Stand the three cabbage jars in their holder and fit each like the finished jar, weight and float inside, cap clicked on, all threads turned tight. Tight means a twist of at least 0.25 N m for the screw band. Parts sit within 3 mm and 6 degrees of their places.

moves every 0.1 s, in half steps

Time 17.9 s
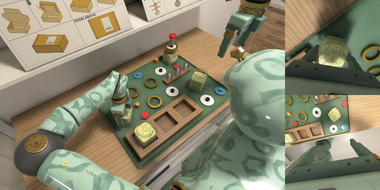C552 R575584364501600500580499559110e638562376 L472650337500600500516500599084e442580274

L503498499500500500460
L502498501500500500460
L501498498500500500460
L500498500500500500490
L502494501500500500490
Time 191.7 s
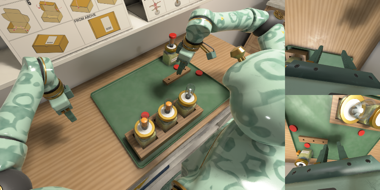C552 R538618374488599506449499414029e613575388 L427621323500600500441500580060e438571252

R538536593507490509500
R539536594506490508500
R539536594505490510500
R539536594507490511500
R540534592507490511500
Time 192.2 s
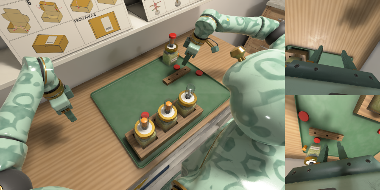C552 R549629402478597510459500409029e631585387 L427621323500600500441500580060e438571252

R540534592505490510500
R540534592505490510500
R538536593505490510500
R532536596505488510500
R524536597506486513500
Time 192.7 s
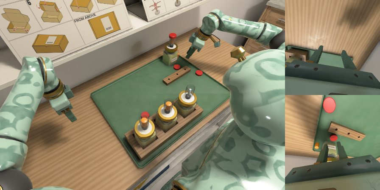C552 R559640428468594510469499405029e639592385 L427621323500600500441500580060e438571252

R513538598506486515500
R496540596505486516500
R479540592507484517500
R466536575505486516500
R460526554504488514500
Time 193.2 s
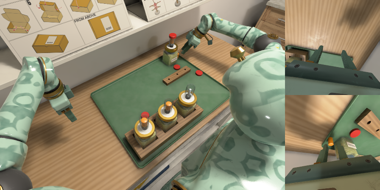C552 R557650450455589508482499402029e628599389 L427621323500600500441500580060e438571252

R471512530
R486504510501498504500
R496498501501500503500
hold
hold
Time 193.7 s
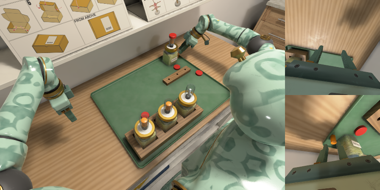C552 R554652454451587507485500401029e623601390 L427621323500600500441500580060e438571252

hold
hold
hold
R491514497
R483528494
R482528496
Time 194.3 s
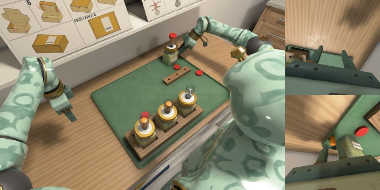C552 R552655453451587507485500401029e621602391 L427621323500600500441500580060e438571252

R488518498
R494510498
hold
hold
R500498500500500500497
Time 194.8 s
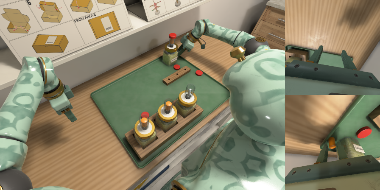C552 R550658453451587507485500401029e620604391 L427621323500600500441500580060e438571252

hold
R501498498500500500497
hold
R500498500500500500497
hold
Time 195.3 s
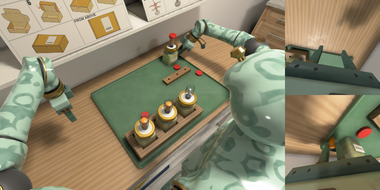C552 R550658453451587507485500401021e620604391 L427621323500600500441500580060e438571252

R501500498500500500497
hold
R503494499
R504464495500498500500
R510434484500494500500
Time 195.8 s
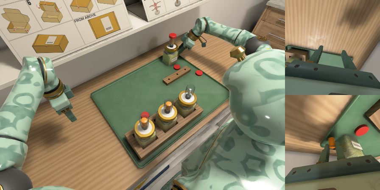C552 R550653453451587507486500401021e620602391 L427621323500600500441500580060e438571252

R528432455500486500500
R546442429500476500500
R549448413500474500500
R538448407500476500500
R527448404500478500500
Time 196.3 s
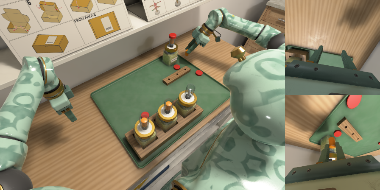C552 R560637432450587498506501400021e639596385 L427621323500600500441500580060e438571252

R518450400498482499500
R506454396498486499500
R495456397498490499500e532484481
R488456399498492499500
R485456397498492499500
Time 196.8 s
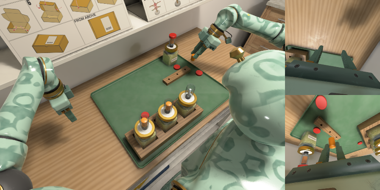C552 R560625405451587493516501401021e651593379 L427621323500600500441500580060e438571252

R483458397498492499500
R480458398498492499500
R480458398497488501500
R479460395497486501500
R481460396498486499500
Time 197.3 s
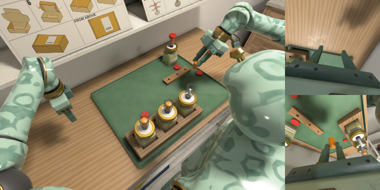C552 R555614378452587488525501403021e650590379 L427621323500600500441500580060e438571252

R481460396498484499500
R481462396498484499500
R482464399498486499500e464464513
R486468411497490501500e465466509
R491474429497494501500
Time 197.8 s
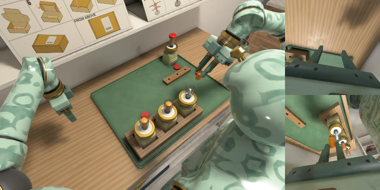C552 R550604352454587483536500407021e641581382 L427621322500600500441500580060e438571252

R494486456
R496494482
hold
R501498498
R501498498
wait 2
